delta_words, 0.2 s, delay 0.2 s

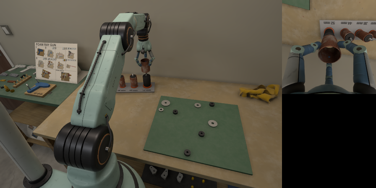R -15 473 910, 0 100 0, -82 0 57, 50, tips 0 -31 146, 29 17 146, -29 17 146. Base. Camera 664, -6 62 78, 100 9 0

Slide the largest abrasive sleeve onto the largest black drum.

R right 1 down 33 near 1 close 15t500514495i480488492m519489493 B500500500
